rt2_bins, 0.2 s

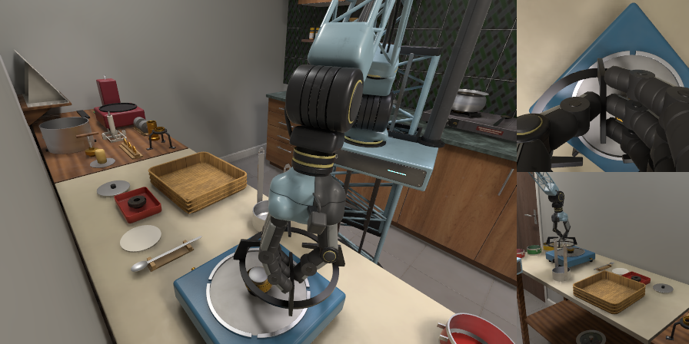R 714 77 188, 18 2 -98, 48 -87 7, 0, tips 0 -12 175, 30 10 177, 0 11 178, -30 11 178. Camera 1006 203 534, -73 -50 -47, -58 82 3

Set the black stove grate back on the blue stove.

0 149 107 121 126 130 129 255 128 128 128 128 128 128 128 128 128 128 128 128
